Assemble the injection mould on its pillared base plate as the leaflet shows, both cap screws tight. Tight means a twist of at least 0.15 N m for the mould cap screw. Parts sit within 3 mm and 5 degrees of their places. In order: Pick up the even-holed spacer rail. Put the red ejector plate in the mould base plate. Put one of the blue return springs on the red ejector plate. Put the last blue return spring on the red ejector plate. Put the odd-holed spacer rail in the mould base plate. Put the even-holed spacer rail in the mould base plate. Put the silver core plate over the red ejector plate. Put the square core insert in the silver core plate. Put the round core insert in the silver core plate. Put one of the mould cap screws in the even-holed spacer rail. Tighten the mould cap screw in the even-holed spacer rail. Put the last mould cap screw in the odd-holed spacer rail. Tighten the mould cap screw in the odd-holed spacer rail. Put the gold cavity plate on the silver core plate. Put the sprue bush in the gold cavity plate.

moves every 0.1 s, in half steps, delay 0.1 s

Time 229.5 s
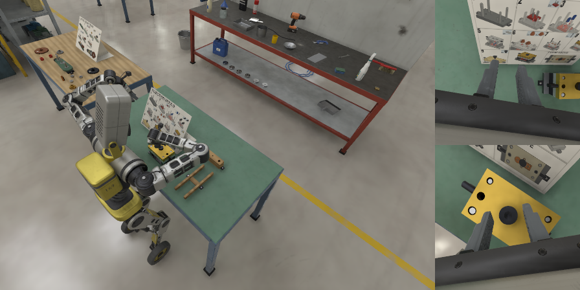C550 R429773479498590544600500504055e496720421 L384734540540586530559500419028e301723508

R573442472503500501510e546470414
R586452466505500502500
R589458464504500500510
R589462464504500500500
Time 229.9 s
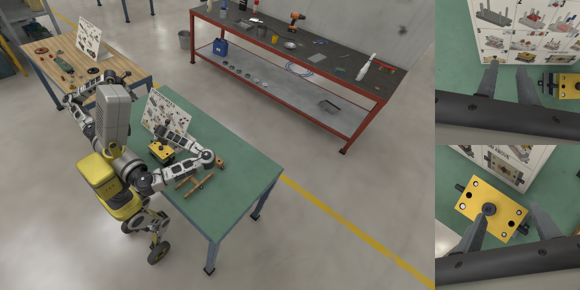C550 R443762474498589546600500504065e503716407 L384734540540586530559500419028e301723508

R586464466504500500505
R571470471
R551478481502500499500
R527490491
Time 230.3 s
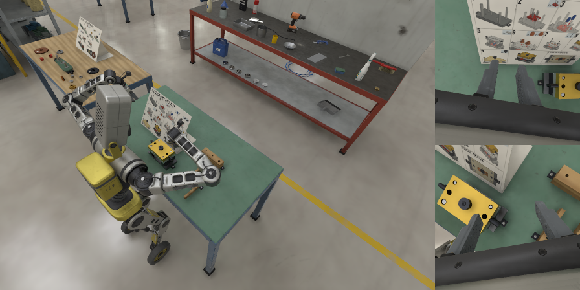C550 R460754466497587549600501505080e508717385 L384734540540586530559500419028e301723508

R510496497
hold
hold
L500500500500500500540
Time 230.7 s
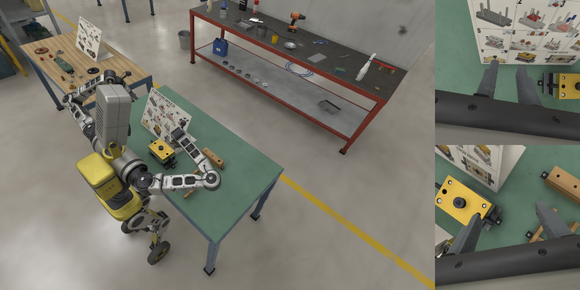C550 R464752465498587550600500505080e508717381 L384734540540586530559500419028e301723508

L500500500500500500540
L500500500500500500540
L500500500500500500514
hold
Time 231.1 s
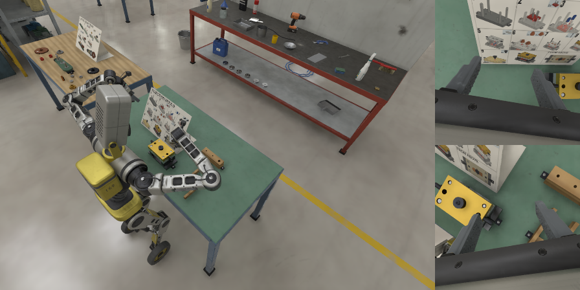C550 R464752465498587550600500504080e508717381 L384734540540586530559500419076e301723508

hold
hold
hold
hold
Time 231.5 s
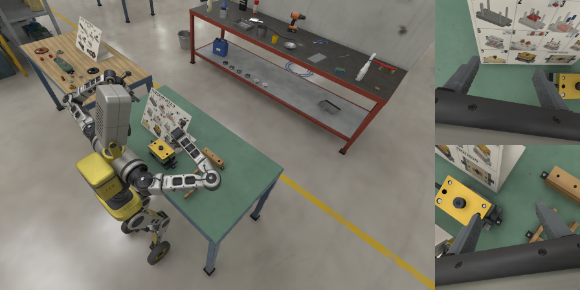C550 R464752465498587550600500504080e508717381 L384734540540586530559500419081e302723508

hold
hold
hold
hold
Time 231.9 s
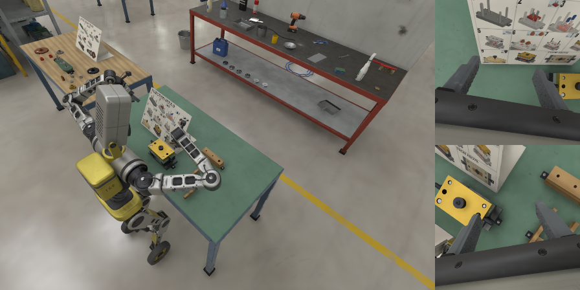C550 R464752465498587550600500504080e508717381 L384734540540586530559500419081e302723508

done
